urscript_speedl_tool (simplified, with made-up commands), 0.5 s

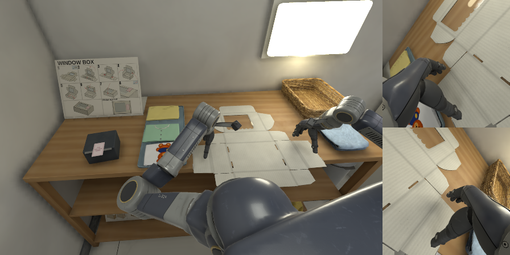R 467 574 567, 10 99 -11, -22 13 97, 96, tips 15 -12 123, 21 106 124, 5 104 126, -13 107 122, -28 104 102. L 53 574 548, -8 99 -13, -13 -14 -98, 96, tips 15 12 123, 21 -106 124, 4 -104 126, -13 -107 122, -28 -104 102. Base. Camera 1400, -1 65 76, 100 2 0

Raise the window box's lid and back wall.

right: speedl(in_tool([0.000, -0.001, -0.007, 0.00, 0.00, 0.00]), a=5)
right: rq_move(0)
right: set_thumb([0.000, 0.000, 0.000])
right: set_index([0.000, 0.000, 0.000])
right: set_middle([-0.001, 0.004, -0.001])
right: set_ring([0.000, 0.000, 0.000])
right: set_little([0.000, 0.000, 0.000])
left: speedl(in_tool([-0.002, 0.002, -0.008, 0.00, 0.00, 0.00]), a=5)
left: rq_move(0)
left: set_thumb([0.000, 0.000, 0.000])
left: set_index([0.000, 0.000, 0.000])
left: set_middle([0.000, -0.006, -0.002])
left: set_ring([0.000, 0.000, 0.000])
left: set_little([0.000, 0.000, 0.000])
set_base([0.000, 0.000, 0.000])
